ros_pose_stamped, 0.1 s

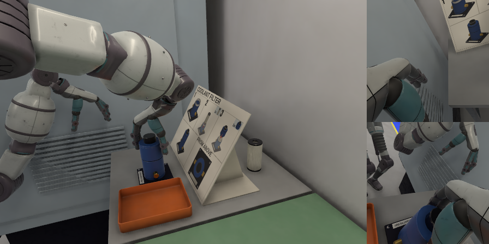R 714 -392 122, 0 -2 -100, -26 96 -2, 93, tips 22 1 153, 30 115 155, 6 114 155. L 643 -73 161, 0 0 -100, -100 0 0, 119, tips 21 14 152, 30 -130 154, 6 -130 154. Base. Camera 332 -1002 481, 62 70 -36, 73 -68 -7
right_pose: {position: {x: 0.7143, y: -0.3917, z: 0.1218}, orientation: {x: 0.132, y: -0.991, z: 0.010, w: 0.003}}
right_gripper: {position: 0.0931}
right_thumb: {thumb_x: 0.0215, thumb_y: 0.0010, thumb_z: 0.1534}
right_index: {index_x: 0.0301, index_y: 0.1146, index_z: 0.1549}
right_middle: {middle_x: 0.0059, middle_y: 0.1142, middle_z: 0.1548}
left_pose: {position: {x: 0.6428, y: -0.0734, z: 0.1607}, orientation: {x: 0.707, y: -0.707, z: 0.001, w: 0.000}}
left_gripper: {position: 0.1190}
left_thumb: {thumb_x: 0.0214, thumb_y: 0.0135, thumb_z: 0.1519}
left_index: {index_x: 0.0299, index_y: -0.1296, index_z: 0.1536}
left_middle: {middle_x: 0.0058, middle_y: -0.1301, middle_z: 0.1545}
base: {forward: 0.0000, left: 0.0000, turn_left: 0.000}

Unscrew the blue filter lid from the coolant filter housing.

right_pose: {position: {x: 0.7135, y: -0.3911, z: 0.1228}, orientation: {x: -0.099, y: -0.995, z: 0.004, w: -0.002}}
right_gripper: {position: 0.0936}
right_thumb: {thumb_x: 0.0214, thumb_y: 0.0010, thumb_z: 0.1533}
right_index: {index_x: 0.0301, index_y: 0.1148, index_z: 0.1549}
right_middle: {middle_x: 0.0059, middle_y: 0.1144, middle_z: 0.1548}
left_pose: {position: {x: 0.6426, y: -0.0733, z: 0.1609}, orientation: {x: 0.707, y: -0.707, z: 0.001, w: -0.001}}
